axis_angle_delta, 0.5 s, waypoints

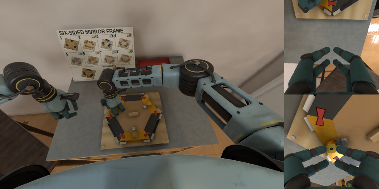R 381 127 40, -10 11 -99, -75 -66 0, 18, tips 18 -18 108, 19 17 108, -19 14 107, -19 -15 107. L 340 290 140, 0 0 -100, -100 -1 0, 7, tips 19 12 131, 19 -11 131, -19 -12 131, -19 11 131. Base. Head -5 58. Camera 121 -4 588, 53 -5 -85, -9 -100 0

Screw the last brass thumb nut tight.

right position: 2.5 0.3 -0.3; rotation: 0.00 0.00 -1.00 70.3; gripper: 1.4; thumb: 0.0 0.1 0.0; index: 0.0 -0.3 -0.1; middle: 0.0 -0.1 0.0; ring: 0.0 0.1 0.0
left position: 0.0 0.0 0.0; gripper: 0.7; index: 0.0 0.0 0.0; middle: 0.0 0.0 0.0; ring: 0.0 0.0 0.0
base: 0.0 0.0 0.0
